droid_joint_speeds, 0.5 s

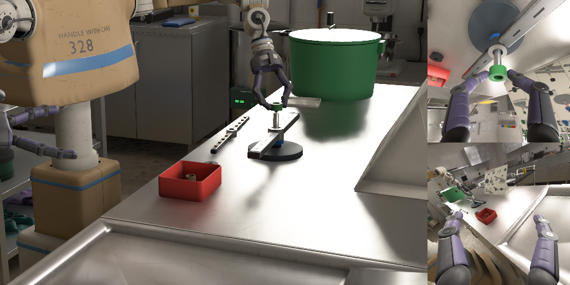R joints -5 70 24 70 -80 55 128, 371 -462 223, 56 82 -14, 75 -57 -34, 126, tips 0 -74 146, 0 74 147. L joints 99 53 -100 106 -55 -5 16, 485 258 137, 41 -31 -86, 60 80 0, 29, tips 0 22 146, 0 -24 146. Torso joints 578. Base. Camera 1250 -1435 585, -47 83 -29, 87 49 0

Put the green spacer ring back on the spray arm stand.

[0.00, 0.00, 0.01, 0.00, 0.00, 0.00, 0.00, 0.00, 0.000, 0.000, 0.000, 0.000, 0.000, 0.000, -0.18, -0.02, -0.12, -0.07, 0.24, -0.11, -0.12, 0.89, 0.000, -0.004, -0.001, 0.000, 0.006, -0.002, -0.001, 0.000, 0.000, 0.000]
